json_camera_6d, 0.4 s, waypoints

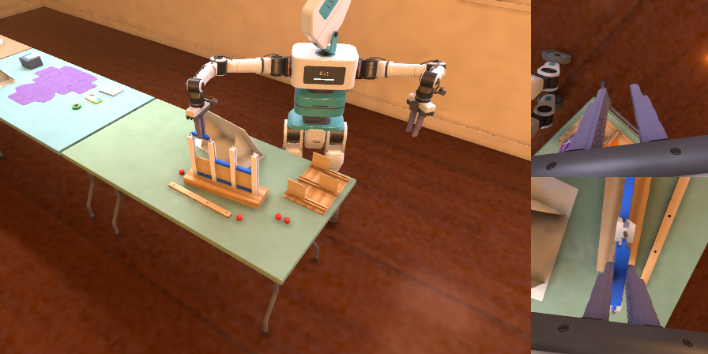R -305 -200 1769, -1 75 66, -43 60 -68, 17. L 672 -209 1702, -1 75 67, 33 63 -70, 32. Base. Camera 1334, 1 -75 -66
{"right": {"position": [-0.305, -0.200, 1.769], "rotation": [0.902, 0.293, -0.316, -0.431, 0.596, -0.677], "gripper": 0.017}, "left": {"position": [0.672, -0.209, 1.702], "rotation": [0.943, -0.217, 0.254, 0.334, 0.629, -0.702], "gripper": 0.032}, "base": [0.000, 0.000, 0.000]}

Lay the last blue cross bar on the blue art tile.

{"right": {"position": [-0.305, -0.140, 1.821], "rotation": [0.902, 0.293, -0.316, -0.431, 0.597, -0.677], "gripper": 0.000}, "left": {"position": [0.671, -0.208, 1.702], "rotation": [0.943, -0.217, 0.254, 0.334, 0.629, -0.702], "gripper": 0.032}, "base": [0.000, 0.000, 0.000]}
